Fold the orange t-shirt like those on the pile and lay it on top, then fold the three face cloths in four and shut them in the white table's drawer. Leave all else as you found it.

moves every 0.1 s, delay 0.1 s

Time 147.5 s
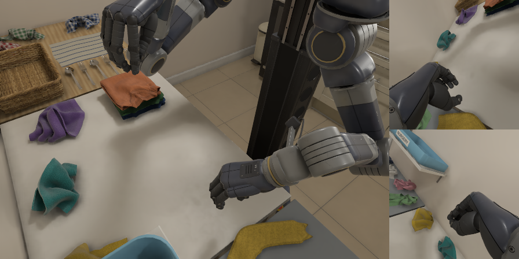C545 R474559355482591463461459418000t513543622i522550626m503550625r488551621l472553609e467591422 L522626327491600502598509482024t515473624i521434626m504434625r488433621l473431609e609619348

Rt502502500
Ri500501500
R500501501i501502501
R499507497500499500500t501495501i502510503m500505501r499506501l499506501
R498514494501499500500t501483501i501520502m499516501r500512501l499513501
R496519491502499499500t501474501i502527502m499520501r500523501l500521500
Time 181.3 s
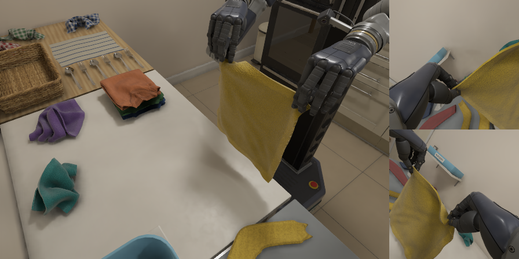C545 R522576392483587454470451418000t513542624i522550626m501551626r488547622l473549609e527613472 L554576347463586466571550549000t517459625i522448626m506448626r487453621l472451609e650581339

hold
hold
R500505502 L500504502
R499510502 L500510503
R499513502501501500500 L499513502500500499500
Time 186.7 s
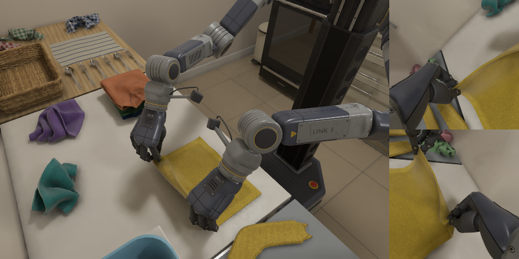C545 R475635363499600497465497407000t513543624i522550626m501551626r488547622l473549609e521596455 L507633319501600493583503556000t517458624i522448626m506448626r487453621l472451609e607584341

R508493510491500503500 L513490512495500507500
R510494511491500503500 L516492514494500508500
R513494513490500503500e508524524 L519493516494500509500
R515495514489500504500 L520494517494500509500e529516503
R517497515489500504500 L521496517494500509500e529517507
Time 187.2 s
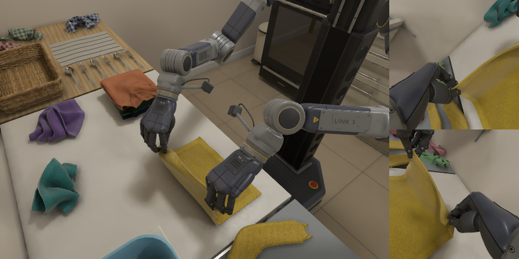C545 R480631367492598480465478409000t513543624i522550626m501551626r488547622l473549609e525609467 L515628325486597482581522555000t517459624i522448626m506448626r487453621l472451609e621590340

R517499515489500504500 L521499517494500509500e529521511
R517503515489500503500 L522503517494500509500e529525516
R517506515490500503500 L522507517494500509500e529526520
R517507514490500504500 L520509516494500509500
R516508514490500504500 L519510515494500508500
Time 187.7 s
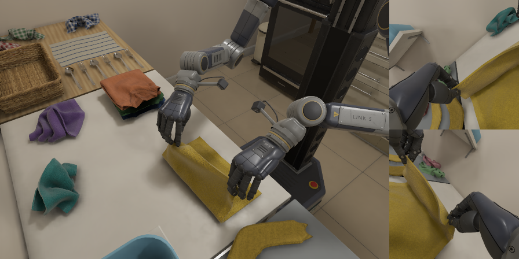C545 R489632374485591460468458415000t513543624i522550626m501551626r488547622l473549609e537622480 L526629334469591471575542551000t517459624i522448626m506448626r487453621l472451609e638602348

R514508513492500503500 L518511514495500507500
R513509511493500502500 L516512513495500506500
R511510509494500502500 L514512511496500505500e519515526
R510510508495500502500 L512512509497500505500e516511523
R509510507495500502500 L510512508497500504500e514510523
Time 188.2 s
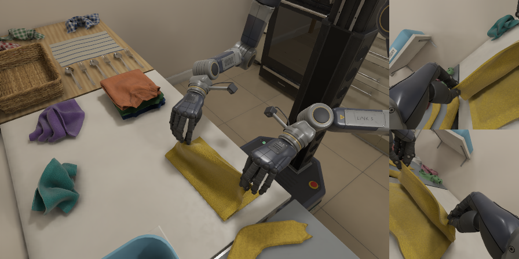C545 R496637380480583448470445422000t513543624i522550625m501551626r488547622l473549609e552630489 L535635340458583463569555547000t517458624i522448626m506448626r487453621l472451609e652615364

R507510506495500501500 L509512507497500503500e512509522
R506508506496500501500 L508510506498500503500e510507518
R505506505 L506508505498500503500e507505514
R503503503499500500500 L504505503
R501501501499500500500
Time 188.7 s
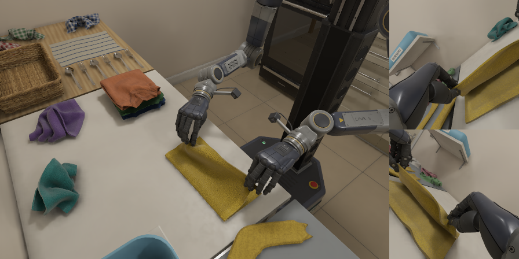C545 R499641382478579443472439426000t513543624i522550625m501551626r488547622l473549609e559631493 L538641343453579460565562544000t517458624i522448626m506448626r487453621l472451609e658619375

hold
L500499501
hold
hold
R501499500
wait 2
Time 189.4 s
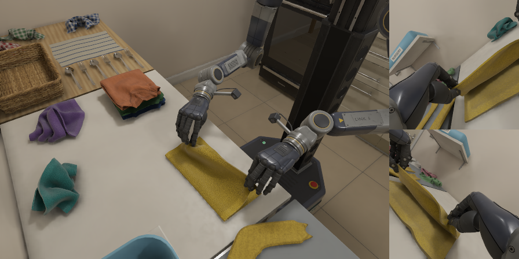C545 R499642382478579443472439426000t513543624i522550625m501551626r488547622l473549609e560631494 L538641343453579460565561544000t517458624i522448626m506448626r487453621l472451609e659619375

hold
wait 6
R502501501502499500500 L502501502
R503503502504499499500 L503503502
R504504503506499498500 L504505502499500501500e503500503
R504505503507498497500 L505506503499500502500e504499502
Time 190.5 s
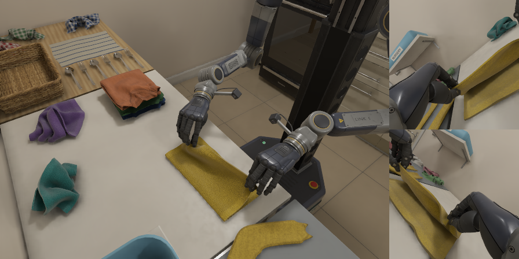C545 R500643382479581445472441424000t513543624i522550625m501551626r488547622l473549609e559631493 L539642344453579460565561544000t517458624i522448626m506448626r487453621l472451609e659619376

R504506503509497497500 L506507503e505498501
R504507503510497496500 L506509503499500501500e504498501
R504507502511498496500 L505510503e504498500
R503508502511498497500 L505509504499500501500e503497499
R503507501510497497500 L504508503e502497497
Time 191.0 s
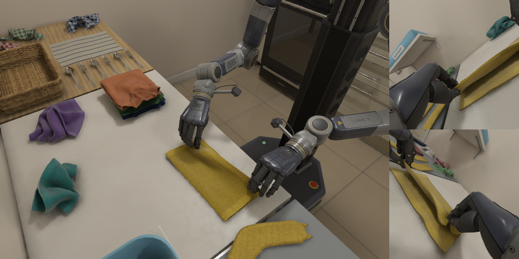C545 R503647384488591461472459413000t513543624i522550626m501551626r488547622l473549609e555630491 L541647345451577458564564543000t517458624i522448626m506448626r487453621l472451609e662618376

R502505501509498497500 L504508503e501497495
R501504501507499498500 L503506503e500497494
R501503501505499499500 L502504502e499497494
R501502501 Le499498495
hold
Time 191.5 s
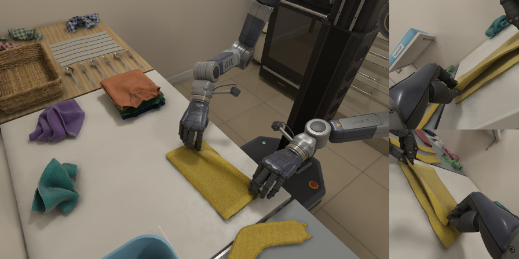C545 R503650384492596473474472408000t513544624i522550626m501551626r488547622l473549609e549629488 L543650346451576458564564543000t517458624i522448626m506448626r487453621l472451609e663616374

hold
hold
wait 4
R501501502501500499500t507537478i496478489m504489494r500503500l499502501 L501499500502500499500t504461477i496525487m499512493r500498500l500498500e499497494
R502501504502500499500t504514492i498498498m503501498r500508500l498511502 L501498500503500497500t501481490i498509495m498501496r500491501l498491501e498493488
R502501504503500499500t502484500i500517500m501517499r498527502l498523501 L500498501503501497500t499507499i499490499m497487499r499481501l499481501
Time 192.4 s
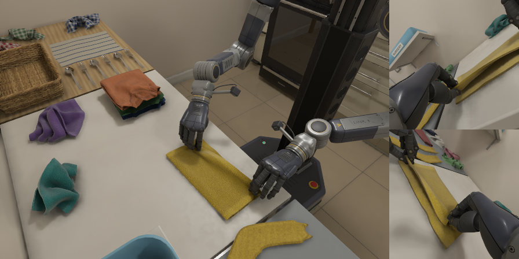C545 R503650385493596474474473407000t514544624i522550626m503552626r488548622l472550610e548628488 L543650346452578459564562544000t517458624i522448626m507447626r488453621l472450609e663616372

R502500504503500499500t501473501i500523500m500522500r499529501l500526499 L501498501503501497500t498518500i499483500m498484500r500484500l500479500
R501499505503500499500t502468502i498522499m501520499r500520500l501517498 L502497502503500496500t499521501i499483499m498484500l501486499
R501498505503500499500t500480501i498519498m501516499r501507498l502508499 L502497502504500496500i499489499m499492500r501492499l501493499
R501497504503500499500t500494500i498512497m501510498l501503499 L502497503504501496500t500506501i500497500m499498500
R501497504503500500500t500501500i498508498m501505499l501502500 L504497502504501496500i500501500
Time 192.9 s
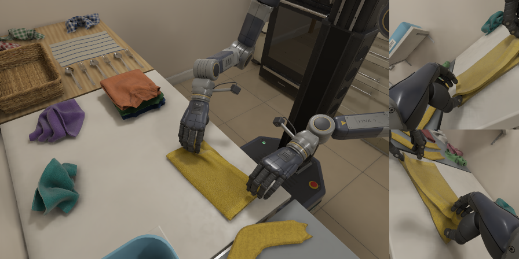C545 R504650387495598480473480406047t515516624i521578625m504579625r487576622l472577609e547628487 L544649346457584466569555547032t515476624i521429625m504430625r488433621l472428609e662612367

R502498504503499500500i498503499m501501500 L504497503505501495500
R502497504503499499500t500510499i500497501m501500501 L505497504505500495500t500501500
R501496504503499499500t501521496i500489501m500496501 L507497505505501495500t499500500
R501495505503498499500t502533490i500482499m500492499 L508497506505501494500t500499500
R502494504503498499500t499493501i500495501m500496501 L507496506506501494500
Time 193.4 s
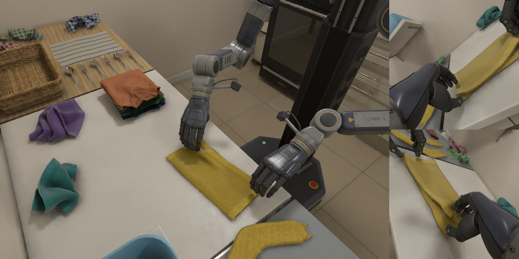C545 R505649389496599486475486404033t516530622i521577624m504580625r487576622l473578609e546627486 L547649348465590474575543551032t515477625i521430625m504430625r488430621l472428609e662606359

R501493504503498499500t499492503m500500501r500497500l500497500 L506495505506501494500
R499491503503496499500t499477505m500499501r501500500l500499500 L503493502505501494500
R497488502503494500500l500501500 L501490500504502494500
R497486502503492500500i500501500m500498500r500502500l500502500 L499486500503503495500
R496483502502492499500l500501500 L498482500503503495500
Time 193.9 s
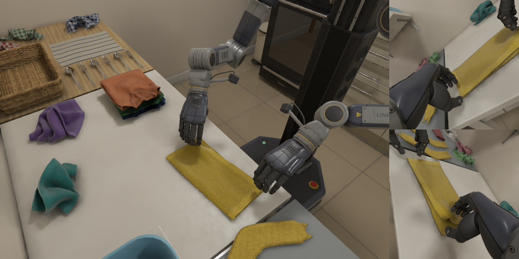C545 R504644390498600492482492402039t515521624i521575625m504576625r488575622l473578609e541625485 L549645350476596484580529552031t515476625i521430625m504430625r488430621l472428609e659597350

R494480501502492499500 L497479500503503495500
R493479501502493500500 L497477499503503495500
R493478500502493500500 L496476498503503496500e488469482
R494480500502494500500 L496477498502503496500
R497487500501496500500 L497485499
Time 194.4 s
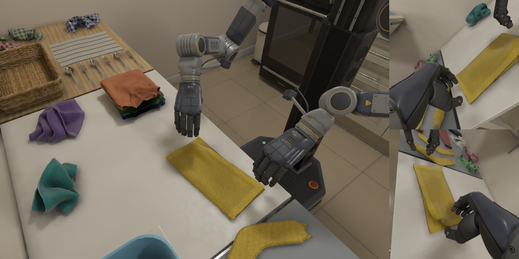C545 R501633390500600496496496400041t515519624i521575625m504575625r487576622l473578609e531619480 L548634349484598491585519548031t515476625i521430625m504430625r488430621l472428609e654583340

R499495501
hold
hold
hold
hold
R500501501
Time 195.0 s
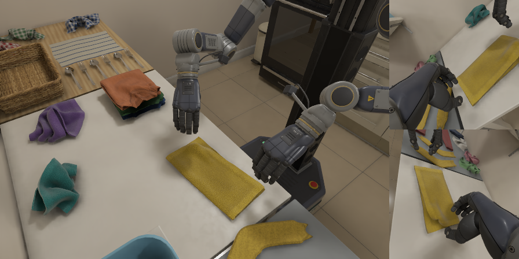C545 R500631390500600497499497400041t515519624i521575625m504575625r487576622l473578609e528617479 L547631348485598491586518548031t515476625i521430625m504430625r488430621l472428609e652578338

hold
hold
hold
R503499496500497500500t500491500i500509500m500508500r500508500l500508500 L501498498500502500500
R506499490500494500500t500483500i500517500m500517500r500517500l500512499 L503496494500504500500
R508500486500492500500t500482500i500518500m500518500r500517500l501513498 L504496491500505500500
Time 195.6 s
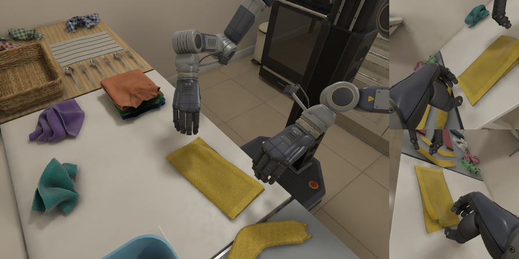C545 R500631390500600497499497400041t515519624i521575625m504575625r487576622l473578609e528616478 L547631348485598491586518547031t515476625i521430625m504430625r488430621l472428609e652578338

R509501485500491500500i500511500 L504496490501506500500
R510502483500489500500 L505494488500507500500
R511502481500488500500 L505493487500508500500
R512503480500487500500l500501500 L506493485500509500500e505465498
R512504480500486500500e498491490 L507492484500510500500e502456498
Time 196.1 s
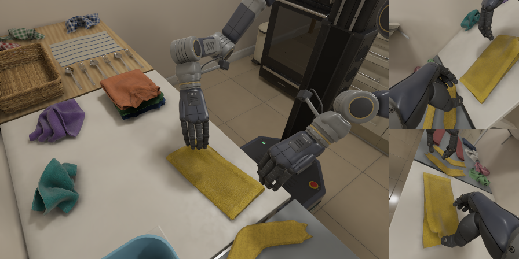C545 R505632380501600498519497402079t515500624i521594625m504594625r487594622l473592608e525612471 L549629342484599494592517536031t515476625i521430625m504430625r488430621l472428609e657567338

R511506481500485500500l499502500e495485481 L508492483500511500500
R510506482500485500500l499502499 L508491482500510500500e489446501
R508505485500487501500 L506491481499508500500e498477502
R507506489500490501500 L505492485500508501500e515516504
R507506491500492500500 L506493489501509501500
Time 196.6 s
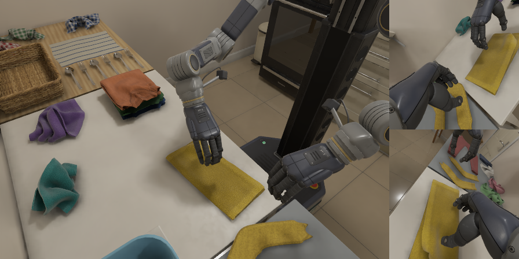C545 R511636369501600499545498411079t515499624i521594625m504594625r487594622l473593608e523603461 L553624331484599496597517518031t515476625i521430625m504430625r488430621l472428609e657544338

R507508490500491500500 L508491487500512501500
R507514487499489500500 L509489482500517501500
R507519487499489500500 L510490481500519502500
R505518491500490500500 L509492482500519502500e494527500
R503516496500492500500 L507495485500516502500e490518498
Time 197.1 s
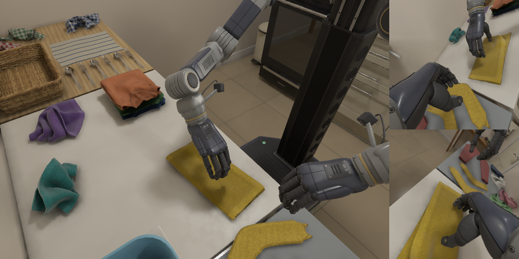C545 R515643362501600499561498421079t515499624i521594625m504594625r487594622l473592608e525598452 L557620321481598502598519494031t515476625i521430625m504430625r488430621l472428609e665565341

R501514500 L505498489500513503500e490515498
R500511502 L505499492500510503500e492510498
R501509502 L504499493500508502500
R501508502 L503499494500507502500
R501506502 L502500496500506502500
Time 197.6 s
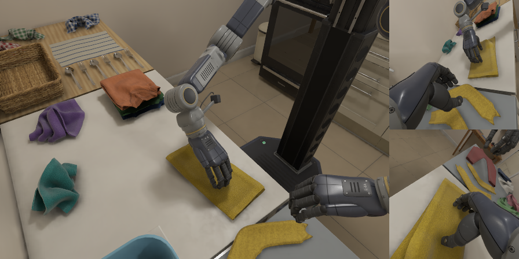C545 R515650361501600499567498426079t515499624i521594625m504594625r487594622l473592608e527596448 L560619315477597507593524471031t515476625i521430625m504430625r488430621l472428609e661572340

R500503502 L501499499500504501500
R500502502
hold
hold
R501502502500503500500t499500501
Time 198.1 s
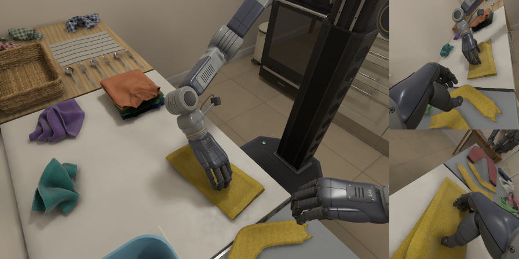C545 R515652361501600499567498426080t515499624i521594625m504594625r487594622l473592608e527596448 L560619314475597509590526466031t515476625i521430625m504430625r488430621l472428609e659573339

R501502502501506500500
R501502502501508501500t500501501
R502502503501509501500i500501500
R502502503501510500500t502500500r500498500l499502499
R502502502501511500500t502505500i500498500m500498500r500495500l499499501
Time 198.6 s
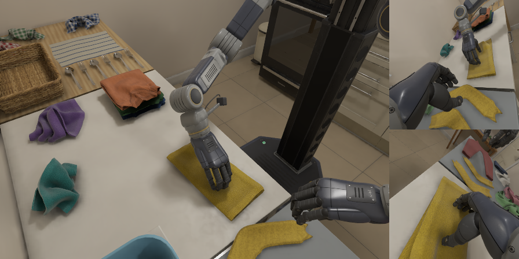C545 R516652361500600500557500418080t513499625i521594626m504595625r487594622l473592608e527600451 L560619313476597509590526466031t515476625i521430625m504430625r488430621l472428609e659573339

R502502502501511500500t502510501i500494500m500496500
R502502502500512500500t502513501i500492501m500495500r500496500
R502502502500513500500t502509500i500494500r500496500l500498500
R502502501501514500500t501504500i500497500m500497500r500496500l500497501
R503503501501514500500t501500499m500497500r500496500l500496500
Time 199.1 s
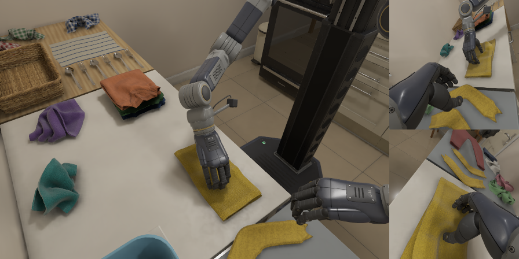C545 R517652361500600500538500407065t514509625i521587626m504590625r487588622l472589609e529605456 L560619313476597509590526466031t515476625i521430625m504430625r488430621l472428609e659573339

R503502501500514500500t501500500i500498500m500496500r500495500l500495500
R504502500500515500500t501499500
R504502500501516500500m500497500r500496500l500497500
R505502500501516500500e503505504
R505502499500516500500r500498500
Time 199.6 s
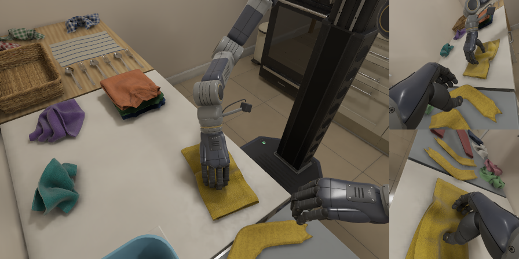C545 R519652360500600500511500401063t514507625i521584626m504586625r487582622l472583609e531610459 L560619313476597509590526466031t515476625i521430625m504430625r488430621l472428609e659573339

R505502498500516500500
R506502497500516500500t501500500
R506502497500517500500
R507502497501517500500
R507502497501516500500
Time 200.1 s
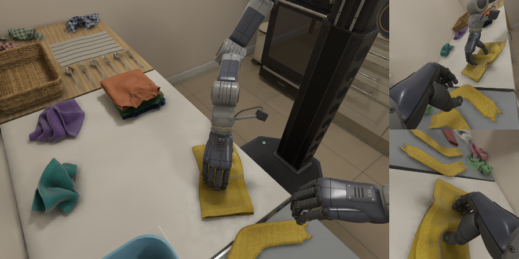C545 R521652357500600500481500402063t513507625i521584626m504585625r487581622l472583609e534613460 L560619313476597509590526466031t515476625i521430625m504430625r488430621l472428609e659573339

R507502496500516500500
R507502496500516500500
R508502496500516500500
R508502495500515500500
R507502495500514500500
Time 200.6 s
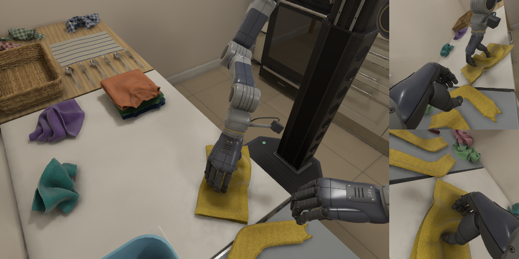C545 R524652355500600500456500410063t513507625i521584626m504585625r487581622l472583609e538613456 L560619313476597509590526466031t515476625i521430625m504430625r488430621l472428609e659573339

R507502495501514500500
R508502495501514500500
R508502495500513500500t502500500
R507502496500512499500
R507502496500512499500
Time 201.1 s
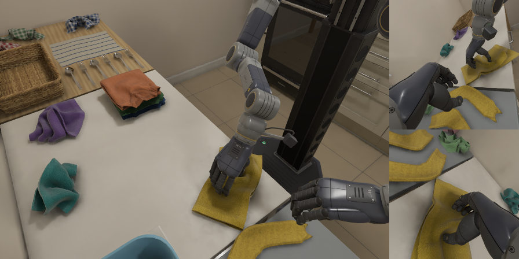C545 R528652351500600500433500426063t513506625i521584626m504585625r487581622l472583609e542611450 L560619313476597509590526466031t515476625i521430625m504430625r488430621l472428609e659573339

R506502496500511500500r500499500l500499500
R506502496500510500500
R506502496500509500500
R506502496500508500500
R505502497500507499500
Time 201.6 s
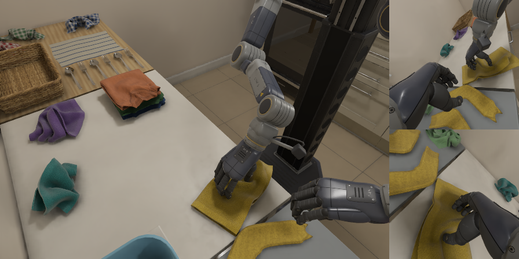C545 R531652348500600500421500439063t514506625i521584626m504586625r487580622l472582609e546607444 L560619313476597509590526466031t515476625i521430625m504430625r488430621l472428609e659573339

R504502499500505499500
R502502501
hold
hold
Le498507501
Le495519503
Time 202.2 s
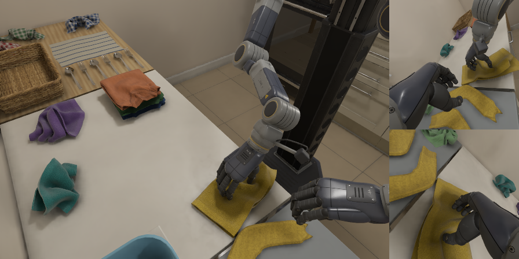C545 R532652347500600500417500444063t514506625i521585626m504586625r487580622l472582609e548605442 L560619313476597509590526466031t515476625i521430625m504430625r488430621l472428609e659573339

L500500501e492528505
Le490530507
Le488529507
Le486527507
Le484526508
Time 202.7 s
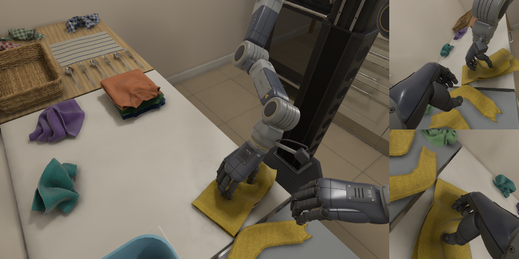C545 R532652347500600500417500444063t514506625i521585626m504586625r487580622l472582609e548605442 L560619313475596509590526466031t515476625i521430625m504430625r488430621l472428609e655587343

Le482525508
Le480523508
Le479521508
Le478519508
Le477517508
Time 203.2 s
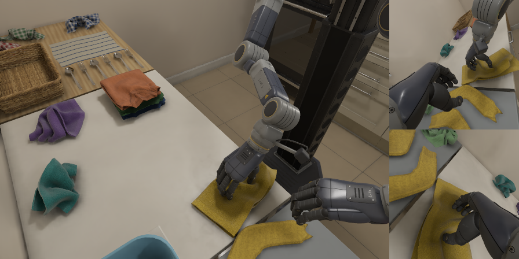C545 R532652347500600500417500444063t514506625i521585626m504586625r487580622l472582609e548605442 L560619313475597509590526466031t515476625i521430625m504430625r488430621l472428609e646601348

Le477515508
Le476513508
Le476511508
Le476509508
Le475508507
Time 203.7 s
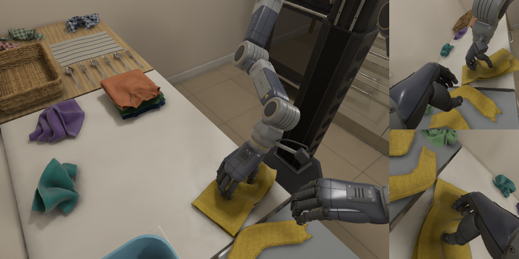C545 R532652347500600500417500444063t514506625i521585626m504586625r487580622l472582609e548605442 L560619313475596509590526466031t515476625i521430625m504430625r488430621l472428609e633609353

Le475506507
Le476504507
Le476502507
Le476501506
Le476500506
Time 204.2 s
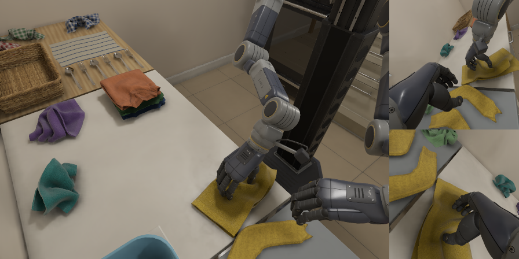C545 R532652347500600500417500444063t514506625i521585626m504586625r487580622l472582609e548605442 L560619313475596509590526466031t515476625i521430625m504430625r488430621l472428609e620613358

Le476499506
L500499501e476497505
R501500502t502511500i500495500m500496501 L501499502t500505500i500495500m500495500r500495500l500495500e483498505
R501495502t503528497i500486499m500492500 L503499504500498500500e496502504
R500491502500499500500t504543489i499477496m500487498 L505499505500496500500i500496500
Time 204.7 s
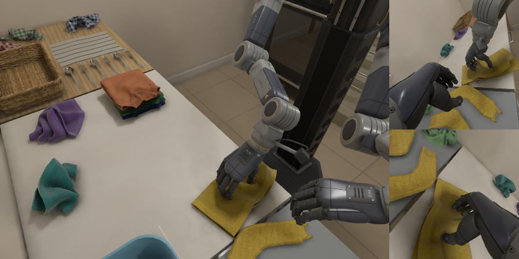C545 R532652347500600500417500444062t514508625i521584626m504586625r487580622l472582609e548605442 L560619313475597509590526466032t515477625i521430625m504430625r488429621l472427609e608612361

R499487502t504544484i499474494m500483497r500494500l500494500 L506499506500496501500
R500485502500499500500t503532485i499477493m500482496r500488500l500488500 L507499508500496501500
R500483502500498500500t501513495i500486496m500487498r500486500l500487500 L507499509500495501500
R499483503500498500500t500504500i500488498m500492500r500489500l500489500 L507499510501494501500
R499483503500498500500t499499502i500491499m500495501r500492500l500492500 L507499511501494501500
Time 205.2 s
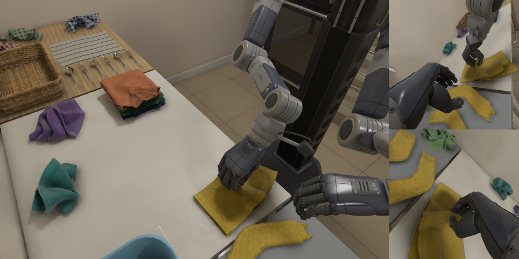C545 R532645347500600500419500442003t517546617i520564623m504566623r487570622l472571609e547605442 L564619316473596507592528473040t515481625i521426625m504425625r488425621l472423609e610616365

R499483504499497500500t499494504i500494500m500496501r500494500l501494500 L507500513500493502500
R499483505498495501500t498493503r500494500l501495500e491500505 L508500514500491503500
R498484508498492502500t499494503i500498500l500496500 L508501516500490504500
R497484512498490502500t499496502r500496500l500496500 L508503519499489504500
R495484516498489502500t499496502 L508505522499488505500
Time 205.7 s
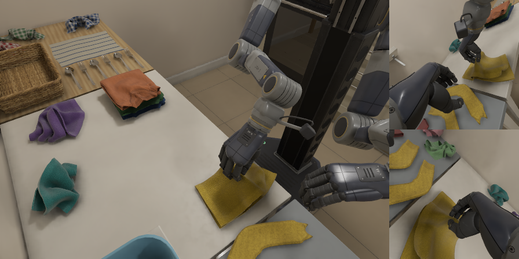C545 R531636349499600498424498435007t516538622i520559624m504562624r487559622l473561609e543605444 L567619323468595503594532488040t515481625i521426625m504425625r488425621l472423609e613623376

R494483519497488502500t499490502i501507501m500505501r500509500l500508500 L507507525500487506500
R493483522496488502500t499487501i501512501m500510501r500513500l500513500 L506509527500487506500
R494487520497490502500 L505508523499490504500
Rr500507500l500508500 L503504512499495502500
hold
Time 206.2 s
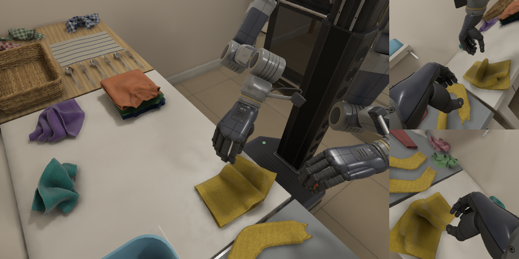C545 R528628359495600492440491421029t515525624i521569625m504569625r487569622l472570609e538612455 L571623335459591493591541509040t515481625i521426625m504425625r488425621l472423609e623631398

hold
hold
R500499502 L500499502
hold
R500498503500499500500 L500500503500499500500
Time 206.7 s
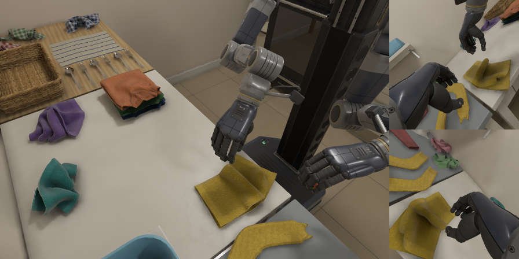C545 R528628359495600492440491420033t515523624i521571625m504571625r487572622l472574610e538612456 L571623335459591493590542510040t515481625i521426625m504425625r488425621l472423609e623632399

R499498505499498500500 L501501504500498501500
R497497509499496501500 L501502506500498502500
R496495511499495501500 L500502508499498502500
R495495513499495501500 L500503510499497502500
R495494514499494501500 L500504511500496502500
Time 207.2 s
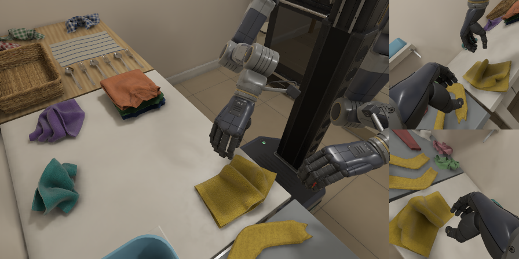C545 R527626362495599491445490417033t515523624i521571625m504571625r487572622l472574610e537614459 L571624337457590492589544513040t515481625i521426625m504425625r488425621l472423609e626632404

R495494515499493500500 L499505511500495503500
R494494517498492500500 L499506512499495504500
R493494519498491501500 L499506513499495504500
R494494520498491502500 L499507514499494503500
R494493520498491501500 L498509514500494503500
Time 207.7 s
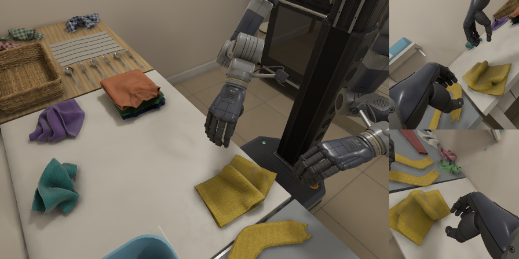C545 R523624370495599487457486411033t515523624i521571625m504571625r487572622l472574610e536617467 L570627343453587487585549520040t515481625i521426625m504425625r488425621l472423609e635632417

R493494520498490501500 L498510514500494504500
R493495521498490503500 L497510514499494504500
R494496521499490504500 L496510514499494504500
R496497521499490506500 L495511514499494504500
R497497522498490509500 L495512514498495503500
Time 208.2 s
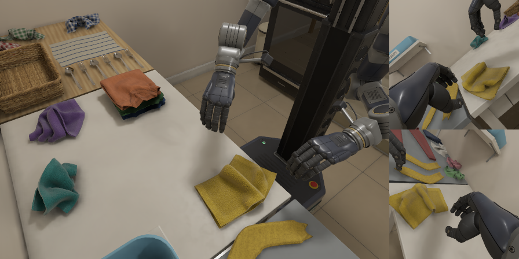C545 R520621381493598483475481405033t515523624i521571625m504571625r487572622l472574610e537621477 L568633350449584481579555529040t515481625i521426625m504425625r488425621l472423609e647627431

R498497522498490510500 L495513513498495503500
R498497521498490509500 L495512512498495503500
R498497519499491509500 L495512512499495503500
R499498518499491508500 L495513511499496503500
R500499517499492507500 L495512510499496503500
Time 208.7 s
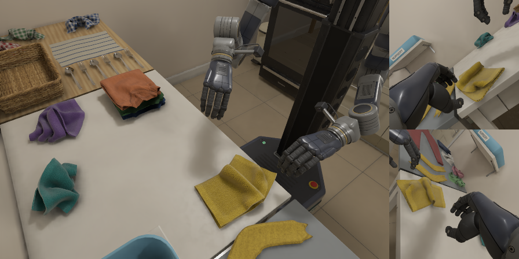C545 R518619392480595477497476403033t515523624i521571625m504571625r487572622l472574610e542625486 L565639357447580473572560535040t515481625i521426625m504425625r488425621l472423609e655620440

R501499516499493507500 L495511509499496502500
R501499515499493506500 L496509508499497502500
R500499513499494505500 L497508507499497502500
R500499511499495505500 L497507506
R501499509499496504500 L497506505499499501500
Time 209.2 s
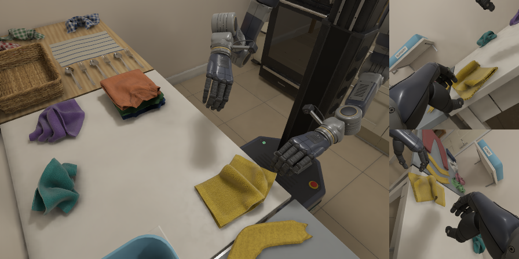C545 R517619400472592471514474404033t515523624i521571625m504571625r487572622l472574610e548628492 L562645361445577468567563539040t515481625i521426625m504425625r488425621l472423609e660617443

R501500505 L499504503499499501500
hold
hold
hold
Le504500496
